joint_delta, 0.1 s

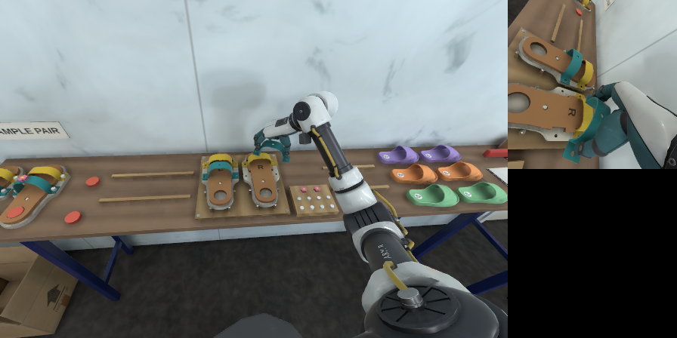R joints 35 42 98 62 -89 -35, 549 -391 123, 12 -9 -99, 72 70 3, 79, tips 16 1 125, 24 95 126, 6 95 125, -10 42 56, -22 42 51. Torso joints 272. Base. Head -30 40. Camera 112 -47 583, 60 -38 -71, -49 -87 5

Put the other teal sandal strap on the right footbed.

R524489488541456422485t501515500i499492501m500492500r500499500l500500500 B500500500 E501500
